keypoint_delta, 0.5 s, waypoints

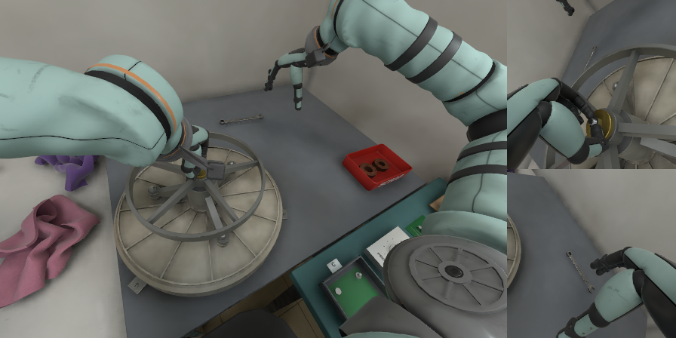R 93 228 430, 1 100 0, -63 1 78, 81, tips 13 -11 103, 20 89 104, 6 89 105. L -71 284 239, 0 100 0, -15 0 -99, 3, tips 15 -27 90, 15 -48 91, 6 -36 60. Base. Head -30 38. Camera 434, 8 75 65, 99 -11 0

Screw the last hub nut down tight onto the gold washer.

R500500499500500502500499502t500500500i500500500m500500500 L500500500497500505504500494t503480488i505519486m500500495 B500500500 E499500
